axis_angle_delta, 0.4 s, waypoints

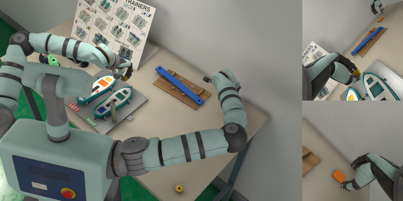R 573 -509 62, 0 0 -100, 84 -54 0, 48, tips 13 9 105, 18 70 105, 3 69 105. L 507 -79 133, 0 0 -100, -87 49 0, 12, tips 13 -27 104, 18 -51 105, 3 -52 105. Base. Camera -444 -414 1195, 62 15 -77, 24 -97 1

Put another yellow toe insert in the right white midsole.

right position: -0.1 0.0 0.0; gripper: 4.8; thumb: 0.0 0.0 0.0; index: 0.0 0.1 0.0; middle: 0.0 0.1 0.0
left position: 0.0 0.1 -6.6; rotation: -0.85 -0.51 -0.11 0.3; gripper: 0.0; thumb: 0.1 -1.1 -0.3; index: 0.0 0.7 -0.2; middle: 0.0 0.4 -0.1
base: 0.0 0.0 0.0
